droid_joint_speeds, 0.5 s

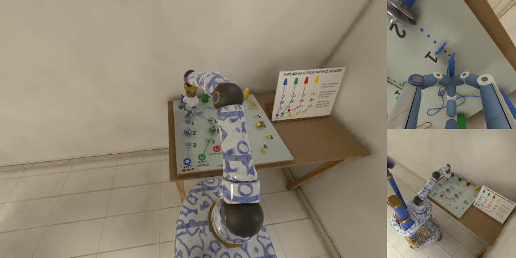R joints 4 53 22 64 -19 64 4, 652 87 819, 2 2 -100, 97 25 2, 0, tips 0 -8 133, 7 4 134, -6 3 133. Torso joints 438. Base. Head -6 51. Camera 15 142 1456, 62 -7 -78, -11 -99 0

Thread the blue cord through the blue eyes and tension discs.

[0.03, 0.10, 0.17, -0.14, -0.17, 0.11, -0.53, 1.00, 0.000, 0.000, 0.000, 0.000, 0.000, 0.000, 0.000, 0.000, 0.000, 0.001, 0.000, 0.000, 0.000, 0.00, 0.00]
